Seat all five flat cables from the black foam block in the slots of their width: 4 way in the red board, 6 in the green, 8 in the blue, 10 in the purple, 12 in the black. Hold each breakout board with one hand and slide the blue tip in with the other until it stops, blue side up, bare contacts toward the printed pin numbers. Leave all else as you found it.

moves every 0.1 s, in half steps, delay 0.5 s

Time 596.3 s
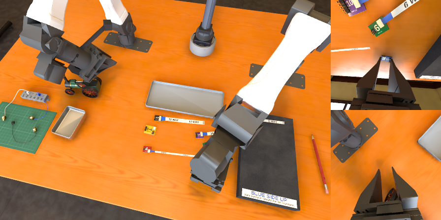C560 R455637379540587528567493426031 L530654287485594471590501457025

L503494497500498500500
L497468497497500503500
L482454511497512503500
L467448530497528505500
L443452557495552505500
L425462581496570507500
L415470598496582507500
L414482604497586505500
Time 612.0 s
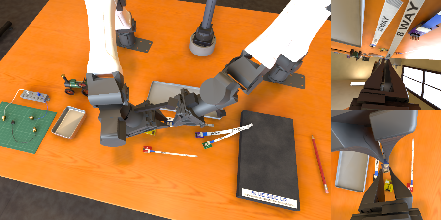C560 R503642321554584505515496401019 L505644321418557493510501400008

hold
R501498496 L497504503503500497500
R506496498498500499500 L492500502502500499512
L490498501501500502500
R503496497498500499500
L492500500
L496500501
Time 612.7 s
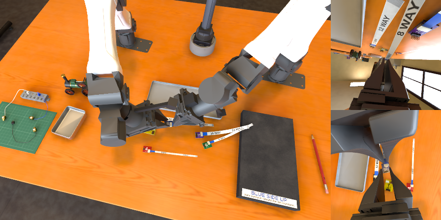C560 R502642321554584505515496401019 L505644321419558493510501401008

L507498502
R504498499 L519494501500500500500
R504512501502500499500 L531488506
R505528503504500499500 L536480505
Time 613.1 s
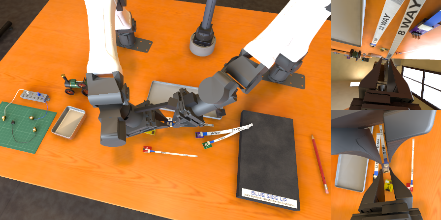C560 R503642321554584505515496401019 L505643321419558493510501401020

R507544504 L532478504
R510558506 L524482504
R508560506 L516490506
R508552506
R505538505503500497500
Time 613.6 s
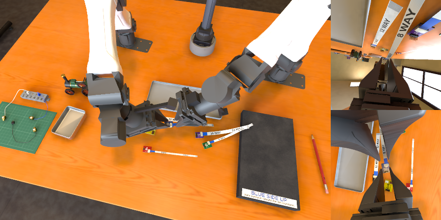C560 R503643320554584505515496401019 L509642321419558492510501401020

R505526505 L507500504
hold
hold
hold
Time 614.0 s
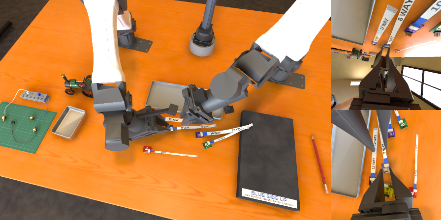C560 R503652320554584505515496401019 L511640321419557492511501401020

R502520506504500501500 L502498501
R501522504502500501500 L498498501500500500500
hold
hold
R501522504
hold
R501522504502500501512
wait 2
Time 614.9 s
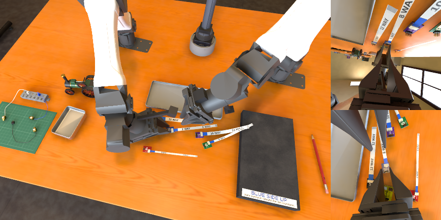C560 R504652320556583504515495401019 L511640321419557492511501401020

R500522508507500502500
R500518508 L501496498499500502503
R502498506502500501500 L519490495
R501476502501500502500 L543480492500502500504
R490460501499500502500 L582464482
R477444500496500501506 L609452472500502500506
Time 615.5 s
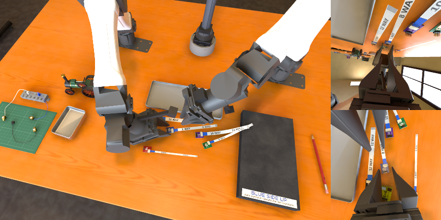C560 R504652319556583503515493401031 L511640321419557492511501401020

R455424504 L621440465499502502500
R428408511492500500506 L624436462499502502505
R412402518492502502500 L624434462
R409406525 L624430460499502502505
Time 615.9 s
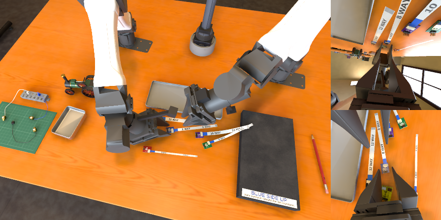C560 R503652320556583504515495401031 L515638319419557492510501401027

R426424524 L624434460
R447444519 L620440461499500504500
R470466510 L595454468
R484478502496498501503 L568468475
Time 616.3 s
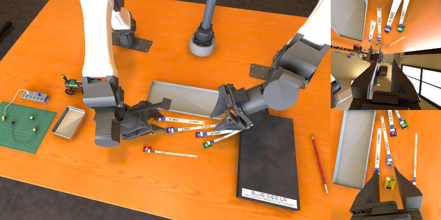C560 R495640323556583504515495401043 L538628312419558492510501401038

L538482486
R493486498 L515490494501500502503
hold
hold
